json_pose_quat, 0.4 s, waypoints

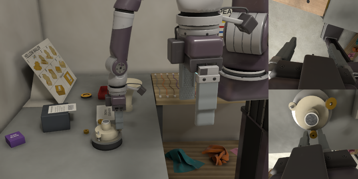R 400 -51 900, 1 0 -100, 3 -100 0, 28. L 277 461 1195, -1 0 -100, 0 -100 0, 94. Base. Camera 416 905 1399, -7 -93 -36, -100 9 -3
{"right": {"position": [0.400, -0.051, 0.900], "rotation": [0.002, -1.000, -0.013, -0.004], "gripper": 0.028}, "left": {"position": [0.277, 0.461, 1.195], "rotation": [0.001, 1.000, 0.000, -0.003], "gripper": 0.094}, "base": [0.000, 0.000, 0.000]}

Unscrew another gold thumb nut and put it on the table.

{"right": {"rotation": [0.005, -0.894, 0.447, -0.004]}}
